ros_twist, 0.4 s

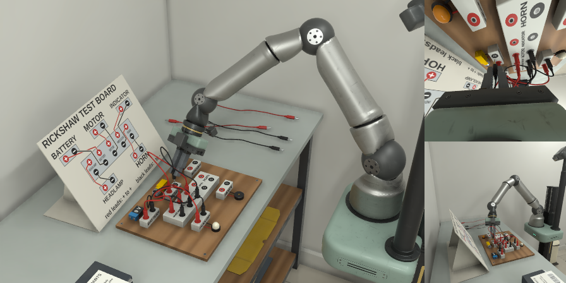R 587 200 85, 15 57 -81, -97 26 0, 10. Camera -100 1265 1048, 39 -73 -56, -89 -46 -2

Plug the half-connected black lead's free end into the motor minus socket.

twist: {linear: {x: -0.002, y: -0.003, z: -0.029}, angular: {x: 0.03, y: -0.01, z: 0.00}}
gripper: {position: 0.000}
